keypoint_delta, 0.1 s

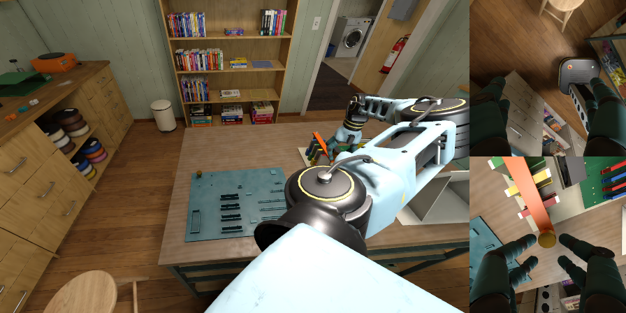R 418 504 524, -3 100 -8, 95 0 -31, 30, tips 19 -23 131, 19 23 131, -19 23 131, -19 -23 131. L -409 431 -232, 0 100 0, 58 0 82, 112, tips 19 66 131, 19 -66 131, -19 -66 131, -19 66 131. Base. Head -55 44. Camera 661, 0 70 72, 100 0 0

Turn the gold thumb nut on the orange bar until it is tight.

R505500500507500466516500532t500500501i500499500m500500500r500500500 L500500500 B500500500
